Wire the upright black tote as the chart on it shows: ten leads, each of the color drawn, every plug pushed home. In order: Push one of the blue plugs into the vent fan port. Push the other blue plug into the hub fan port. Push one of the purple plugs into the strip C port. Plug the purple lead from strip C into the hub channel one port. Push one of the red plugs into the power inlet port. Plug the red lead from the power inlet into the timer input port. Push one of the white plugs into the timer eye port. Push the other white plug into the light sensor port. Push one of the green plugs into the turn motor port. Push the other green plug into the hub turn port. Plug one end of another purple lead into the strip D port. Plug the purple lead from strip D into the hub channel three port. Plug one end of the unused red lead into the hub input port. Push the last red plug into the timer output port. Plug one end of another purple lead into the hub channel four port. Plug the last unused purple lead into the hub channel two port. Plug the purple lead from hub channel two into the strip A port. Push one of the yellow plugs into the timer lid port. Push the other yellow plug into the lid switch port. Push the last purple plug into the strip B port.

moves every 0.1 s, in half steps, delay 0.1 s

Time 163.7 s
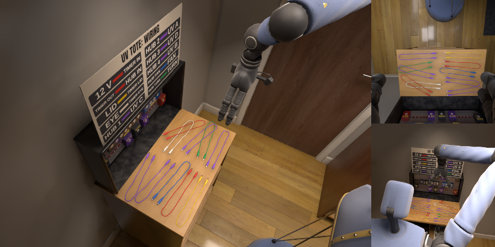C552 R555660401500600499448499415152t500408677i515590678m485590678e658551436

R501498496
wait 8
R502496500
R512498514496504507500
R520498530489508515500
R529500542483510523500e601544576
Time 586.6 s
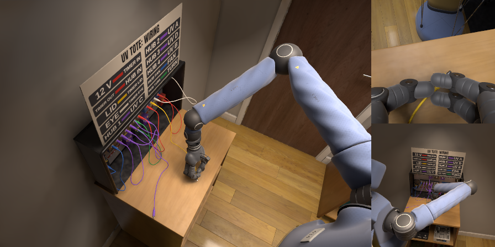C552 R532781387517593467430488430000t500490658i515506659m485507659e604638441

R499454496
R501454496
R500470498
hold
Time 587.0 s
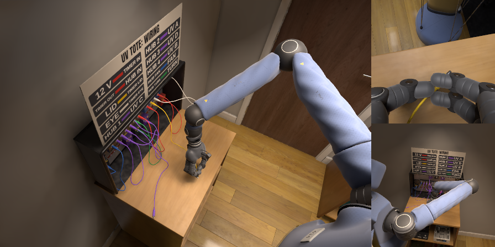C552 R532772386517593467430488430000t500490658i515506659m485507659e606633441

hold
hold
hold
hold
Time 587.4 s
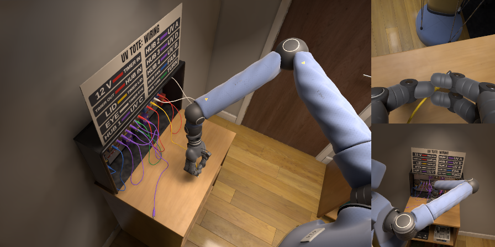C552 R532771387517593467430488430000t500490658i515506659m485507659e606633441

R501476496499496502500e508484500
R501452498496492507500e525468502
R500436500491482521500
R499432502486470536500
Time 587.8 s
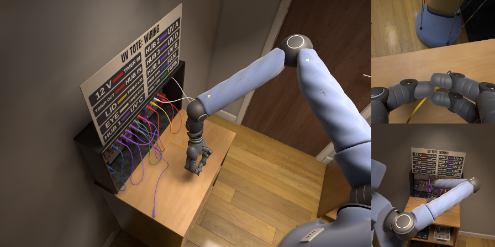C552 R532765387515593466434484427000t500490658i515506659m485507659e609629441

R491434513483460548500
R481440521484456553500
R471452526487456557500e600504512
R468460529492456560500e595510509
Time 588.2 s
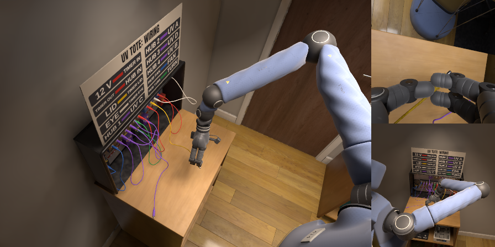C552 R529752390493590457468458415000t500490658i515506659m485507659e629625444

R466468529497458563500e588524507
R468472529499460564500
R470474528504462565500
R470476528508464566500
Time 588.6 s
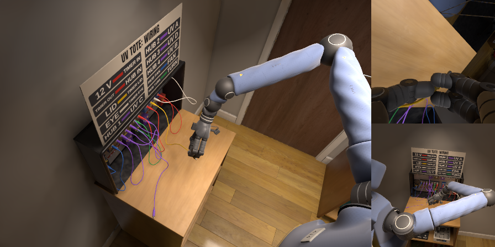C552 R521745396469581450517453413000t500490658i515506659m485507660e647628446

R470476528513466569500e574540500
R469478526517470568500
R471476524521472569500
R471478524526474570500
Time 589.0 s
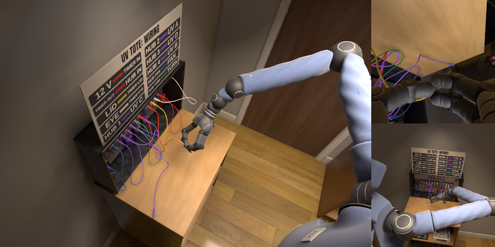C552 R514740403446565447556481419000t500490658i515506659m485507660e661635446

R471478526530478569500e547544497
R471480524531482566500e532546496
R469480524535486567500e528548497
R471480524537488567500
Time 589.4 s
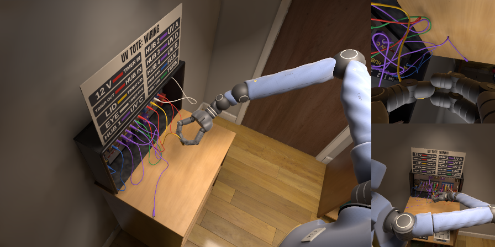C552 R507735408427546449567529431000t500490658i515506659m485507660e670644445

R471478524539492566500
R468480522541496564500e502554500
R467480525543500564500e490554500
R465478525545502563500e480558501
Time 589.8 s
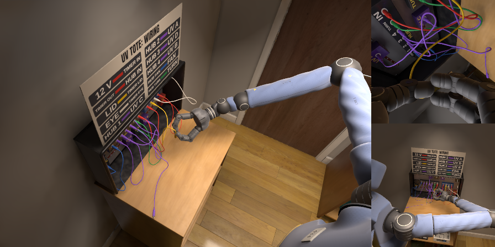C552 R500729415414523455545575451000t500490658i515506659m485507660e672653445

R465480523546506561500e476560502
R465476525548510560500e467558502
R463476524549512558500e457562500
R456476521549516558500e447564501
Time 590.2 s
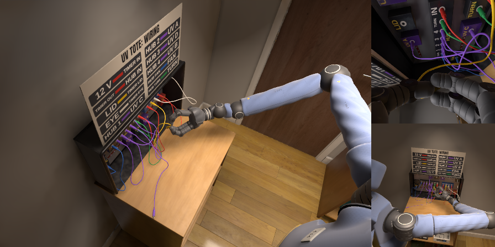C552 R493724421408498462506598483000t500490658i515506659m485507660e667663445

R450474521547520554500
R442474516546522552500
R433472513548524550500
R425472506542526545500e401566490
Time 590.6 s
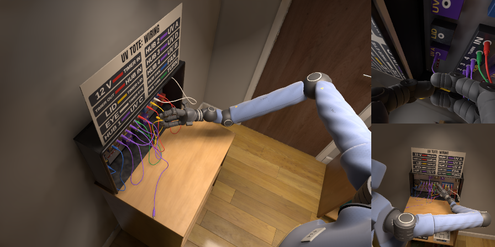C552 R482718427408475469468593520000t500490658i515506659m485507660e654674445

R416468502527518533500
R415466498512510516500
R432470498
R454480497
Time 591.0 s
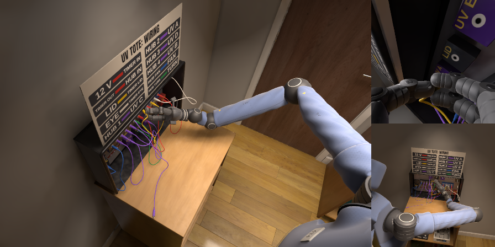C552 R465711429411463473455580540000t500490658i515506659m485507660e636682444

R476490496
R491494498
hold
hold
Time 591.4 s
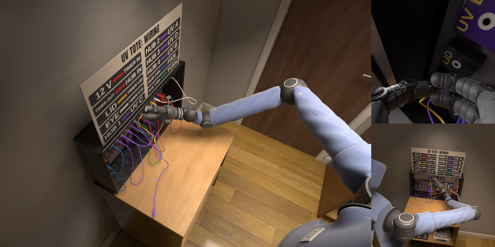C552 R461709429411463474455580540000t500490658i515506659m485507660e631682443

hold
hold
R499498494
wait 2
R501496496
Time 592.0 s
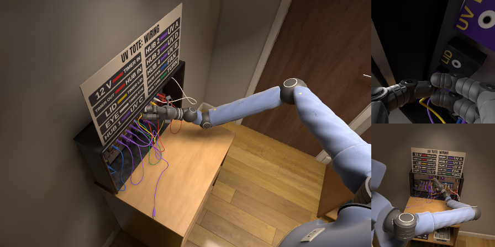C552 R460710428411463474455580540000t500490658i515506659m485507660e630683443

hold
hold
R498496499
R496494501502500501500
R495492503
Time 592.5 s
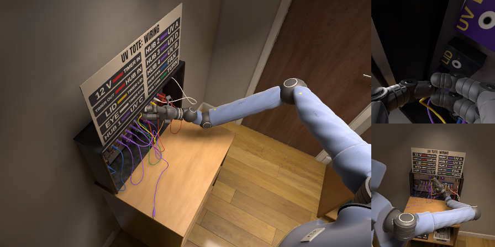C552 R460709429411463474455580540000t500490658i515506659m485507660e631682443

R493494504
R492496502
R492496500
R494496500502502500500
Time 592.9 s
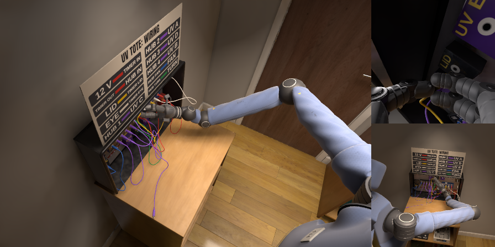C552 R459709430411463474455580540000t500490658i515506659m485507660e629683443

R494498500
R494498500
R492498502
R501498498i500500501
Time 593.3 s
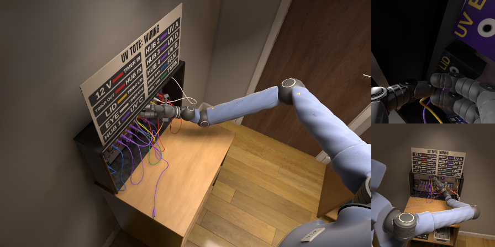C552 R458709430411463474455579541000t500490658i515505658m485507660e628683443

hold
hold
R499496496
hold
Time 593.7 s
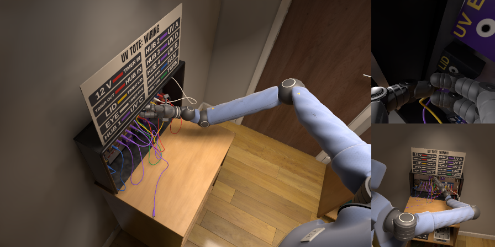C552 R458709430411463474455579541000t500490658i515505659m485507660e628683443

hold
R500498506
R499500513498498500500
R501500512
R503500505498500500500
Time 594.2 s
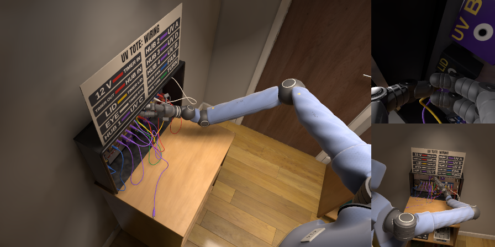C552 R458709432411463474455580541000t500490658i515505658m485507660e628683443

R506500507493504496500
R508502508485506491500m500498499
R509500510481508490500t500504498
R506498509479508489500i500499500m500497499
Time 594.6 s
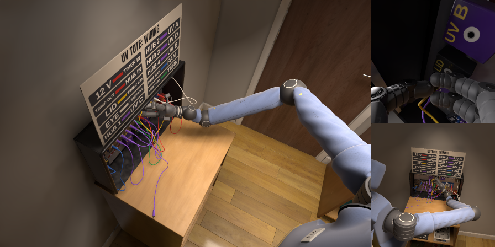C552 R459710433409464478458583536000t500489658i515505659m485507660e631684443

R504498507479508489500
R503498505479508489500t500505497i500498499m500496498
R503500505477510489500
R501500506477510491500t500507497i500498499m500495498e513498501
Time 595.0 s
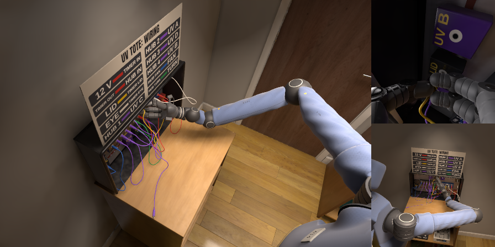C552 R461711435406469488467591525000t500489659i515504659m485507660e637683444

R493498506486506495500
R484496504t500508495m500494497
R482496502i500498498
R484496504
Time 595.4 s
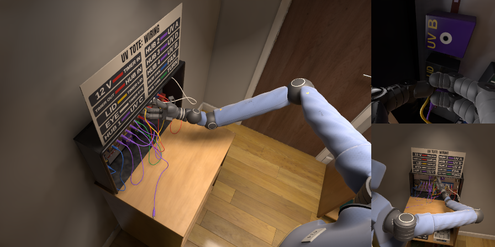C552 R461711437404471495471594516000t500489659i515503658m485507660e638683444

R486496503
Rt500510495i500497499m500493497
hold
hold
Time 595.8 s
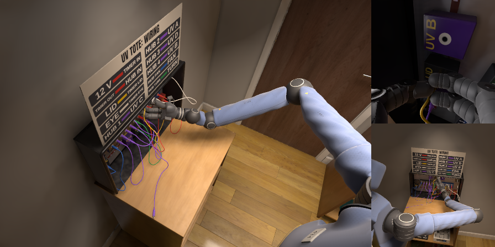C552 R460711437404471495471594516000t500489658i515503657m485507659e637683444

R494496500
R498496499t500505497i500503500m500498498
R500496498t500498499i500510502m500505500
R503496495t500495500i500512502m500507500
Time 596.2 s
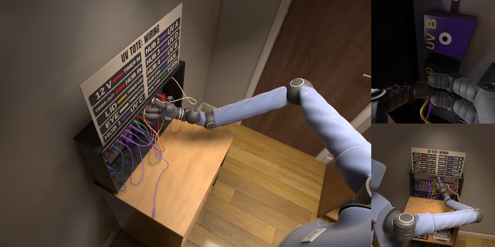C552 R460711437404472495471594516000t500489658i515502658m485507659e637683444

R509496494i500509502m500507501
R517496487t500496501m500505501
R530494480t500499501m500502501
R539494474
